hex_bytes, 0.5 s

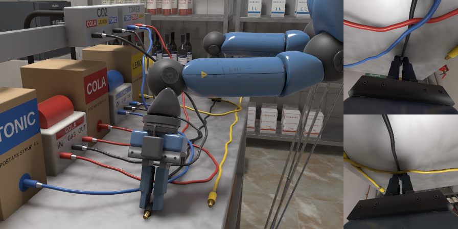R 163 347 1252, 11 91 41, -96 0 28, 12. L -36 347 553, -12 91 -41, 96 0 -28, 13. Base. Camera 364, 0 31 95, 100 0 0

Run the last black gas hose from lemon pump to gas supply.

78177C6EC7E08027B6FEE7798A16C979480D871FED800800800
